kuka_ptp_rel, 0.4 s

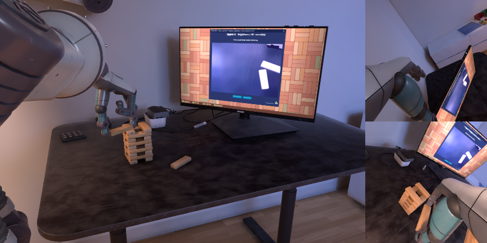R joints 29 62 -63 140 13 -69 61, 379 -154 148, -1 0 -100, 96 29 -1, 46, tips 22 13 153, 22 103 155, 9 56 79. L joints 81 13 -38 83 32 -106 36, 814 32 599, 0 0 -100, -100 0 0, 119, tips 21 14 152, 30 -130 154, 6 -130 154. Torso joints 566. Camera 142 -918 424, 47 82 -32, 86 -50 -1

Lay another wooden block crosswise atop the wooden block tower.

R: PTP_REL {A1 2.86, A2 -12.55, A3 1.69, A4 -5.72, A5 -3.35, A6 -17.04, A7 10.65}
R: GRIP(30.8)
L: PTP_REL {A1 -0.03, A2 -0.04, A3 -0.05, A4 0.07, A5 -0.03, A6 -0.06, A7 0.07}
